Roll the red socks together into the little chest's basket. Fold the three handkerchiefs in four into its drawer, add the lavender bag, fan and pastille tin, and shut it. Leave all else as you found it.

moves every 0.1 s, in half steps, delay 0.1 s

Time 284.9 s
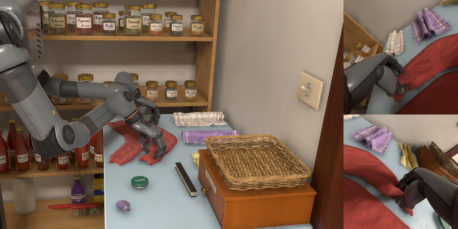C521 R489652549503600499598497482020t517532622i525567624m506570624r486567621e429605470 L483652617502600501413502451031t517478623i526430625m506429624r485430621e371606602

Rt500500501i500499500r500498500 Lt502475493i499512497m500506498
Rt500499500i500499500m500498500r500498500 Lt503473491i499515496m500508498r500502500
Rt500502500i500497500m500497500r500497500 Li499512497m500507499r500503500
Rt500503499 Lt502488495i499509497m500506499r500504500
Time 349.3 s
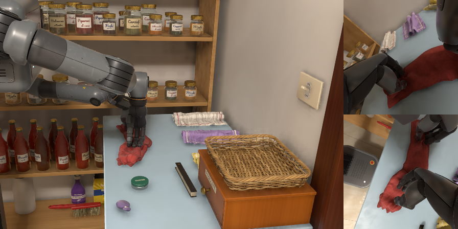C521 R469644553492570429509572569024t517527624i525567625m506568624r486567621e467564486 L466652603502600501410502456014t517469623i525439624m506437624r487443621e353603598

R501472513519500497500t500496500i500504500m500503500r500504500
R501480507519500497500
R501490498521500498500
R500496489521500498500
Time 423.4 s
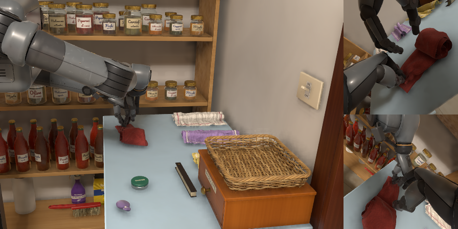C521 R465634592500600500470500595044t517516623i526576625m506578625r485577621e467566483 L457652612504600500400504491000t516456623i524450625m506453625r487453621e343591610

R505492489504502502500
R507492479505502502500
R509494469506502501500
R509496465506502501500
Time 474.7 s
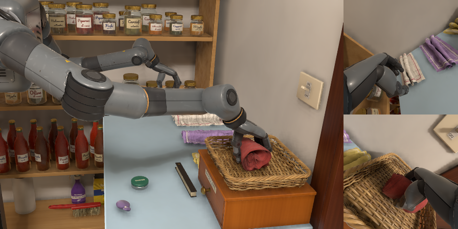C521 R561622487502600501594498533035t516520624i526572625m506572625r485573621e461560431 L504619630508600502405508470042t516483623i526425625m506424625r485424621e389594621

R504500500t500499500i500501500m500501500r500501499
Rt500494500i501506500m500506500r499506499
R504498502t500499500i500501500m500501500r500501500
Rt500494500i501506500m500506500r499506500e505492502
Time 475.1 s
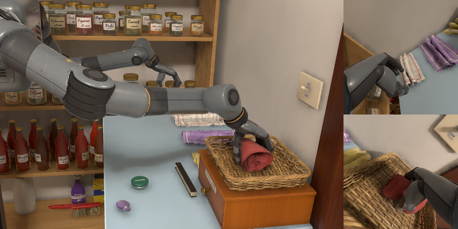C521 R562622487501600500594499533043t516517624i526576625m506576625r485576621e462560432 L504619630508600502405508470042t516483623i526425625m506424625r485424621e389594621

R502498501499500502500t500499500i500501500m500501500r500501500
R503500499t500494500i501506500m500506500r499506500
R504500502t500499500i500501500m500501500r500501500
Rt500493500i501507500m500507500r499507500
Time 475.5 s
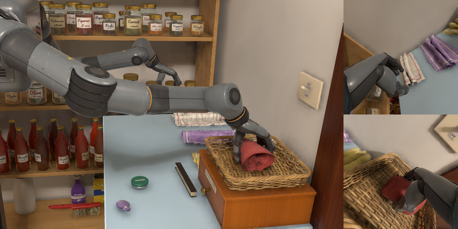C521 R562622487500600500594500533052t516512624i527581625m506581625r484581621e463559433 L504619630508600502405508470042t516483623i526425625m506424625r485424621e389594621

R502498501t501498500i500502500m500502500r500502500
Rt501493500i501507500m500507500r499507500
Rt500492500i501508500m500508500r499508500
hold
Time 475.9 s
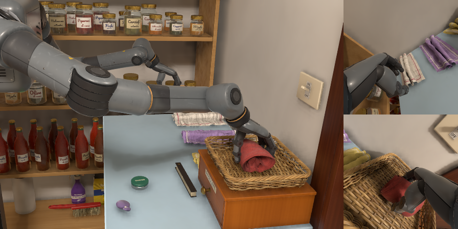C521 R563622487500600500594500533062t517508624i527586625m506586625r484586621e463559434 L504619630508600502405508470042t516483623i526425625m506424625r485424621e389594621

hold
R500500500
Rt500496500i500503500m500503500r500503500
hold
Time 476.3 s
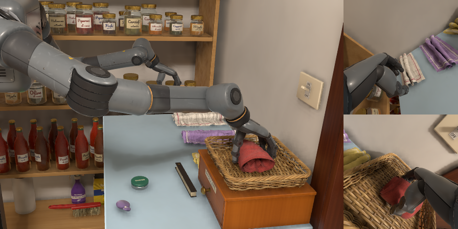C521 R563622487500600500594500533077t516500624i528593625m506593625r483594621e463559434 L504619630508600502405508470042t516483623i526425625m506424625r485424621e389594621

hold
hold
Rr500499500
Rt501505501i500498501m500499500r500495500
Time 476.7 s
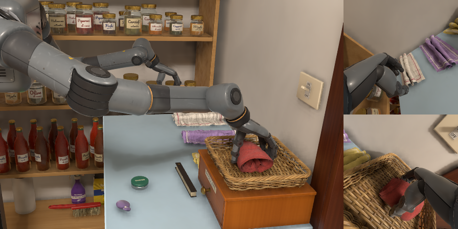C521 R563622488500600500594500533083t516497624i528596625m506596625r483596621e463559434 L504619630508600502405508470042t516483623i526425625m506424625r485424621e389594621

Rt501510502i500495501m500497500
Rt501514502i500493501m500496500
Rt500512501i500494501
Ri500496500
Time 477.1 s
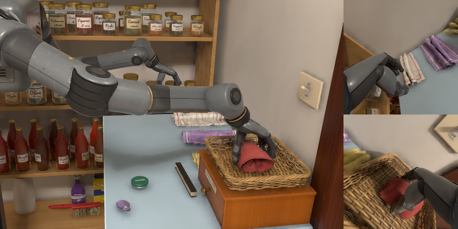C521 R563622488500600500594500533072t517505626i528592626m506594625r483592621e463559434 L504619630508600502405508470042t516483623i526425625m506424625r485424621e389594621

Rt500502500m500499500r500499500
R500498500t500498499i500501499
R500492500t500494499i500503499m500501500r500501500
R500486500t500489498i501507499m500504499r500505500
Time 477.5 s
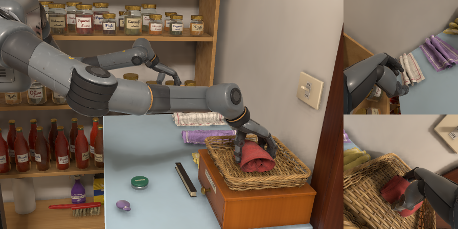C521 R563622487500600500594500533064t517510625i527589626m506592625r483591621e463559434 L504619630508600502405508470042t516483623i526425625m506424625r485424621e389594621

R500478500t500487498i501508499m500506499r499507500
R500472500i501505500m500504500r500504500
R500468500t500493499i500505499m500504500r500504500
R498468499i500502500m500502500r500502500
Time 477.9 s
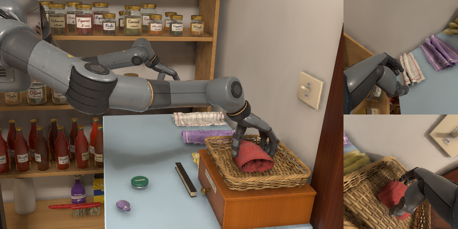C521 R563617488500600500594500533083t517497624i528597625m506597624r483597621e463557433 L504619630508600502405508470042t516483623i526425625m506424625r485424621e389594621

R497466501t500497500i500503500m500502500r500503500
R498466499
R498468499t500498500m500502500r500502500
R498470499i500501500
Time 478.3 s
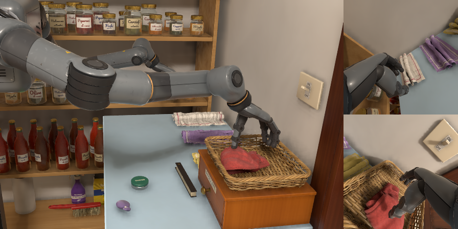C521 R563610487501600500594500533089t517494623i528600625m506599625r483600621e463554431 L504619630508600502405508470042t516483623i526425625m506424625r485424621e389594621

R494472499
R487474494500502500500
R481476489500504500500
R474476489500504500500
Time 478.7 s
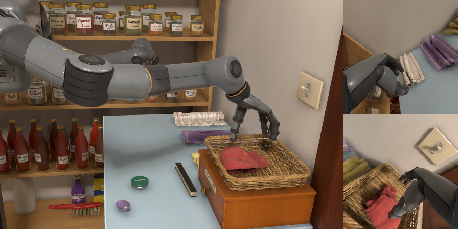C521 R561604487501600500595499532092t517493623i529601625m506601624r483601621e463552429 L504619630508600502405508470042t516483623i526425625m506424625r485424621e389594621

R473478486502504501500
R473480486501504503500
R474484489499504502500
R480488491
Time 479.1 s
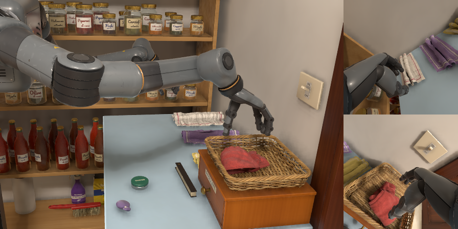C521 R555599484500600500596500529092t517493623i529601625m506601624r483601621e459550423 L504619630508600502405508470042t516483623i526425625m506424625r485424621e389594621

R490494493500502500500
hold
hold
hold
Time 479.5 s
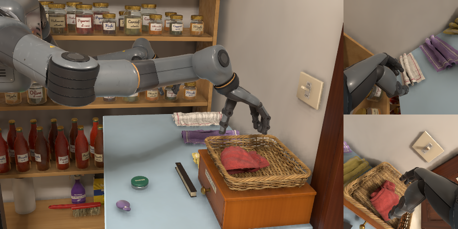C521 R553598483500600500596500528092t517493623i529601625m506601624r483601621e457549421 L504619630508600502405508470042t516483623i526425625m506424625r485424621e389594621

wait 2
R497502501t500503500i500497500m500499500r500496500
R497506503t500509502i500496501m500497500r501494500
R497508503499502502500t500503500i500499500r500499500
R496510505t500505500i500495500m500493500r500496500
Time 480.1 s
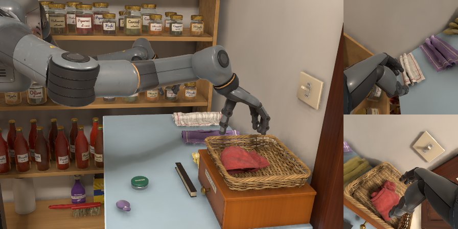C521 R553599483500600500596500528087t517496624i528598625m506600624r483597621e457549421 L504619630508600502405508470042t516483623i526425625m506424625r485424621e389594621

R496512505499502502500t500502499i499491499r500496500e505498504
R495514506500502504500t500505499i499490499m500493500r501493500
R496514505t500504500i499492499m500495500
R493516506498502504500t500507500m500493500r501494500
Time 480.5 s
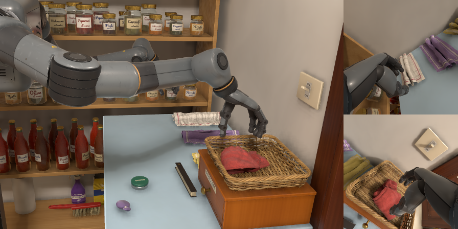C521 R552601484498600499597502526074t517501623i527589625m506593624r483593621e458549422 L504618630508600502405509470042t516483623i526425625m506424625r485424621e389594621

R493516506t500506500i499494500r501490500
R496514505499502502500t500508500i499494500m500493500r501494500
R494516504498504504500t500505500i499494500r500495500
R495516502t500507500i499495500m500493500r500495500
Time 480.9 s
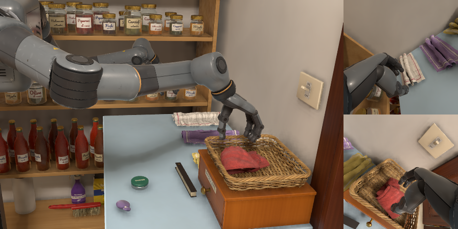C521 R551605485496600499597504525059t517508623i527582624m506585624r484583621e458551422 L504619630508600502405508470042t516483623i526425625m506424625r485424621e389594621

R497514503501502503500t500510500i500495500m500490500
R497514503501502503500t500511500i500495500m500493500r501493500
R497514503498502504500i500496500m500495500
R497514503t500504500i500496500m500495500r500495500
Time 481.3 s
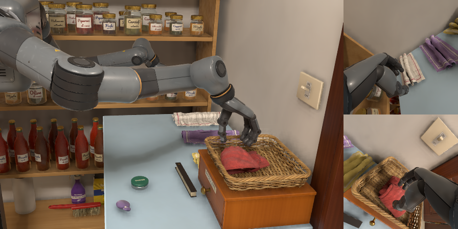C521 R550608486494600499597506523041t517518623i526576624m506575624r485578621e458552423 L504619630508600502405508470042t516483623i526425625m506424625r485424621e389594621

R498510504499502502500t500502500i500496500r500495500
R498510504501504503500t500503500i499494500m500495500r500494500
R497510501t500503500i500496500m500495500r501494500
R497510501499502502500t500506500i499494500m500495500r501494500
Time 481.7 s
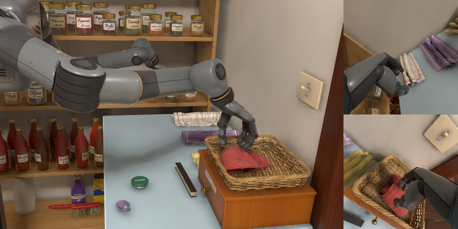C521 R549610487492600498597508521031t517523624i526571624m506570624r485571621e459553424 L504619630508600502405508470042t516483623i526425625m506424625r485424621e389594621

R497510501t500504500m500495500r501494500
R499510502499502502500t500506500i499494500m500495500r501494500
R500514500m500495500r501494500
R500514500t500504500i500496500m500495500
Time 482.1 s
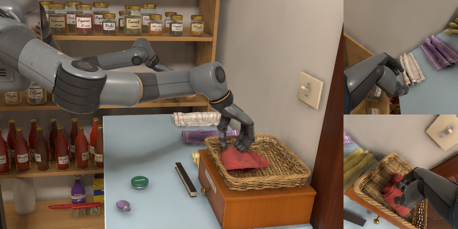C521 R549613487490600498598510520020t517528624i525565624m506564624r486564621e459554425 L504619630508600502405508470042t516483623i526425625m506424625r485424621e389594621

R500516500t500504500i500496500
R500516500t500504499i500498500m500499500r500496500
R500512500t501514496i499493498m500496499r500495500
Rt500502500i500499500m500499500r500498500
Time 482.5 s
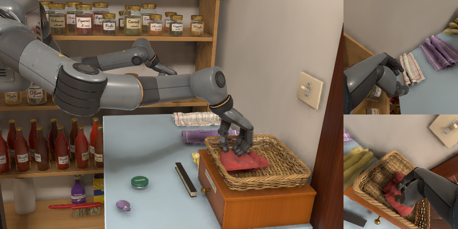C521 R549616487490599498598510519010t517533623i525560624m506560624r486559621e459556426 L504619630508600502405508470042t516483623i526425625m506424625r485424621e389594621

R500500500t501508498i500495499m500497499r500497499
Rt499494502i500502501m500501500r500503500
Ri500502501r500503500
R500502500m500502501
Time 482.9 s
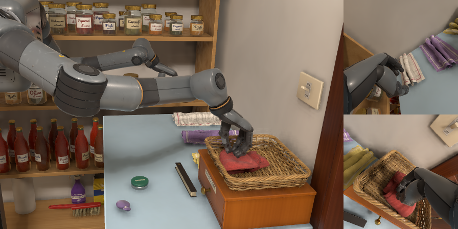C521 R549617487490599498598510519000t518540622i524556624m506557624r487556621e459556426 L504619630508600502405508470042t516483623i526425625m506424625r485424621e389594621

R502512501
R502518501
R503518499
R503512499
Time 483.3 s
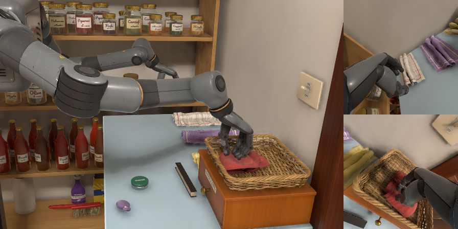C521 R549619487490599498598510519008t517534623i525559625m506559625r486559621e459557427 L504619630508600502405508470042t516483623i526425625m506424625r485424621e389594621

R505506502
R508502501
R512500503501500498500
R515500505500500496500i500501500
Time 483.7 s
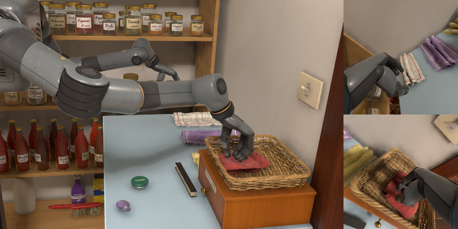C521 R550620487490599498598510519008t517534623i525559625m506559625r486559621e460558428 L504619630508600502405509470042t516483623i526425625m506424625r485424621e389594621

R520500504501500494500
R520500504502500495500
R522500505502500495500
R524500506501500494500
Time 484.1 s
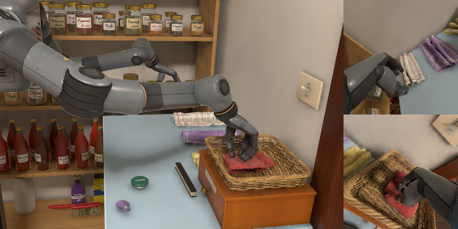C521 R554620488494600499598507519008t517534623i525559624m506559625r486559621e461559430 L504619630508600502405509470042t516483623i526425625m506424625r485424621e389594621

R524500506501500494500i500501500
R523500508501500494500e510496513
R522500505501500494500m500501500
R522498505501500494500
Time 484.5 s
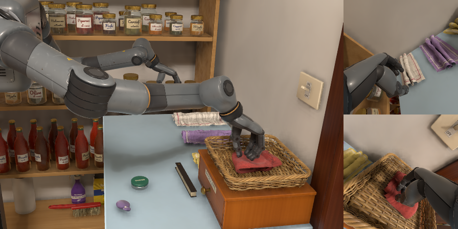C521 R559620490498600500598502519008t517534623i525559624m506559625r486559621e463559433 L504619630508600502405508470042t516483623i526425625m506424625r485424621e389594621

R520500504
R520502504502500496500
R521502507502500495500
R523502508501500494500
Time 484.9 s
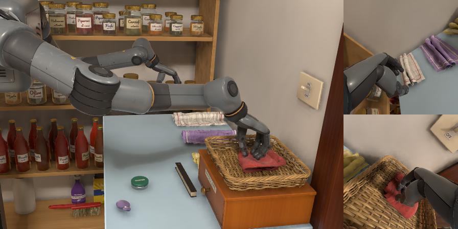C521 R564620491501600500598499519009t517534623i525559624m506559624r486559621e464559436 L504619630508600502405509470042t516483623i526425625m506424625r485424621e389594621

R522502505500500496500
R522502505502500496500i500501501
R520504504502500496500
R515504505500500496500
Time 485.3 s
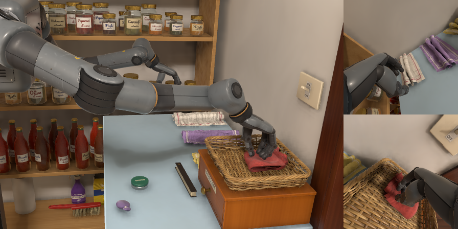C521 R569621492505600501598495519009t517534623i525559625m506559624r486559621e466560440 L504619630508600502405509470042t516483623i526425625m506424625r485424621e389594621

R512504503
R510502502501500498500
R505502502i500501500
hold
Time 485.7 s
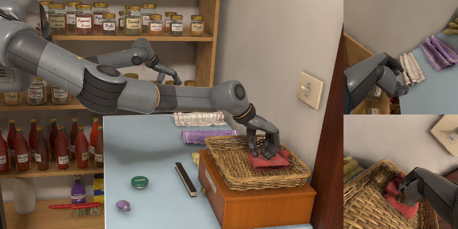C521 R572621493507600501598493519008t517534623i525559625m506559624r486559621e467561443 L504619630508600502405509470042t516483623i526425625m506424625r485424621e389594621

hold
R504500502
R506500501i500501500
R508498501m500500501
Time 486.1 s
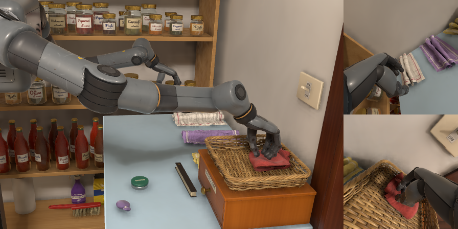C521 R572621493507600501598493519008t517534623i525559625m506559624r486559621e467561444 L504618630508600502405509470042t516483623i526425625m506424625r485424621e389594621

R508500501
R508500501
R506500501
Rm500501500
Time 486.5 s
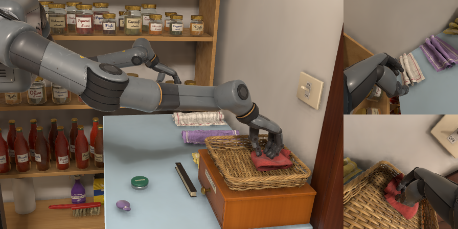C521 R574621493507600501598493519008t517534623i525559625m506559625r486559621e468560446 L504619630508600502405509470042t516483623i526425625m506424625r485424621e389594621

hold
R500494500
R500488500
R500478500m500501500
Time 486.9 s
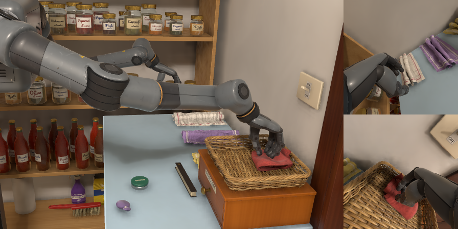C521 R574620493507600501598493519008t517534623i525559625m506559625r486559621e468560446 L504619630508600502405508470042t516483623i526425625m506424625r485424621e389594621

R500470500
R498464499i500499500
R498462499i500499500
R498464499m500499500
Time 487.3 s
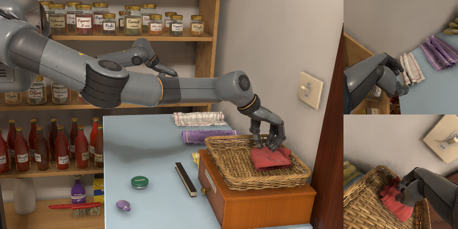C521 R574613493507600501598493519009t517534623i525559625m506560625r486559621e468558444 L504619630508600502405508470042t516483623i526425625m506424625r485424621e389594621

R496466498t500499500i500501500m500501500r500502500
R494468493
R490470489t500498500i500503500m500502500r500502500
R483472484499498502500i500502500
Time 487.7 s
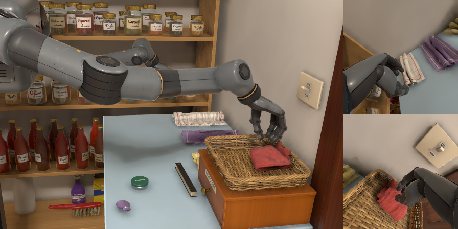C521 R573606492507600501598493520010t517533624i525560625m506561625r486561621e468555441 L504619630508600502405508470042t516483623i526425625m506424625r485424621e389594621

R476472476500496504500t500497500i500503500m500502500r500502500e490476463
R473474473499496506500e487476461
R470474469t500498500i500502500m500502500r500503500
R469476471498496505500t500498500m500502500
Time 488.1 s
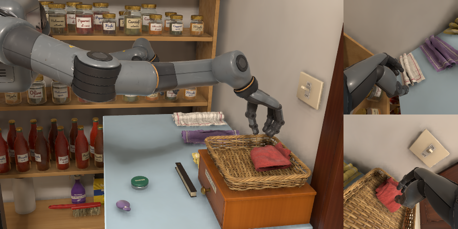C521 R568600487504600501598496522015t516531624i525563625m506562625r486563621e466551434 L504619630508600502405508470042t516483623i526425625m506424625r485424621e389594621

R473478473499496506500t500498500i500502500m500503500r500503500
R477482477
R480488480498498504500
R488492488
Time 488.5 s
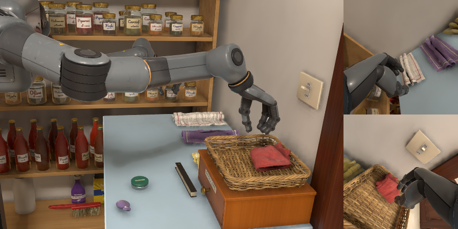C521 R562596482501600500597499524020t516529624i525565625m506565625r486566621e462548427 L504619630508600502405508470042t516483623i526425625m506424625r485424621e389594621

hold
hold
hold
R484502506t500498500i500501500m500501500r500501500 L501498492500504500500t500499500m500501500
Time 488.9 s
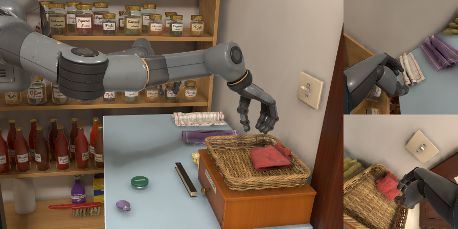C521 R561595481500600500597500524020t516529624i525565625m506566625r486566621e461547425 L504619630508600502405508470042t516483623i526425625m506424625r485424621e389594621

R468502512503500499500t500497500i500502500m500502500r500502500 L503498484501506498500r500501500
R454504515i500502500 L505496478501508498500
R445506519502498496500i500502500m500502500r500502500 L508496473500508500500i500501500
R438510527t501499500i500502500 L510492467500510500500t500499500
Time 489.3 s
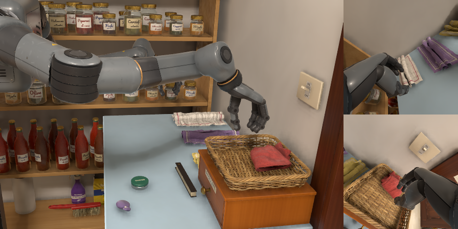C521 R554596483501600501597499524025t516526624i525567625m506567625r486568621e458548422 L505618627509600502404509475041t517482623i526425625m506425625r485425621e389594621

R433512532502498496500t501498500i500502500m500502500r500502500 L512492464501512498500r500501500
R431514533i500502500 L512494459501514498500m500501500
R429516536502498496500t500498500i500502500m500502500r500502500e480502480 L513494456499516497500i500501500
R434516536t500498500 L513492456499516497500t500499500m500501500
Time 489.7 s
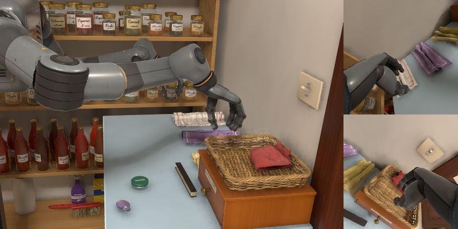C521 R539599490505600501597495525028t517524624i526569625m506569625r485570621e453550416 L507617618510600501402510484039t517481623i526426625m506425625r485426621e391594621

R436518540501498498500t500498500i500502500m500502500r500502500 L514492454501518498500t500498500m500501500r500501500
R445520539502498496500t500498500 L515492452500518500500
R453522541 L514492449498518499500i500501500m500501500
R461528544501500498500i500501500m500501500 L516490450499516497500
